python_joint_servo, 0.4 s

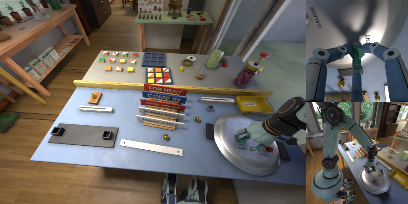R joints 23 2 126 7 42 -168, 314 -133 83, 0 0 -100, -77 63 0, 22, tips 0 -19 147, 17 9 146, -17 9 146. Torso joints 144. Base. Head 15 54. Camera 55 229 604, 57 15 -81, 26 -97 0
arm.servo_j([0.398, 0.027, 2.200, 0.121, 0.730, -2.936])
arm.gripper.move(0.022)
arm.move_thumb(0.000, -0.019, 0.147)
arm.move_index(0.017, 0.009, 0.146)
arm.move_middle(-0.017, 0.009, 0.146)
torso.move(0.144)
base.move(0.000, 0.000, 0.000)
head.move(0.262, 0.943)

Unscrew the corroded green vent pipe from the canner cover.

arm.servo_j([0.397, 0.026, 2.197, 0.118, 0.734, -2.679])
arm.gripper.move(0.037)
arm.move_thumb(0.000, -0.027, 0.147)
arm.move_index(0.024, 0.014, 0.146)
arm.move_middle(-0.023, 0.013, 0.146)
